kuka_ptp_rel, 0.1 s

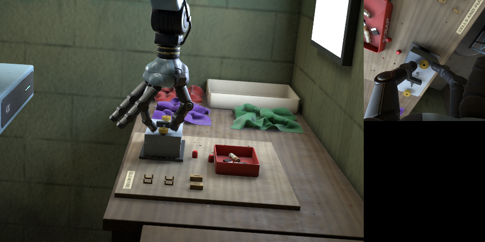R joints 4 36 43 125 -44 35 -128, 504 275 910, 0 0 -100, -95 -33 0, 35, tips 0 -30 176, 30 123 159, 0 28 178, -30 125 157. Torso joints 516. Camera 444 -1261 1326, 7 96 -26, 100 -5 7

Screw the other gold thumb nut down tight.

PTP_REL {A1 1.30, A2 1.16, A3 1.79, A4 -0.01, A5 -2.15, A6 0.99, A7 -7.35}
GRIP(35.0)
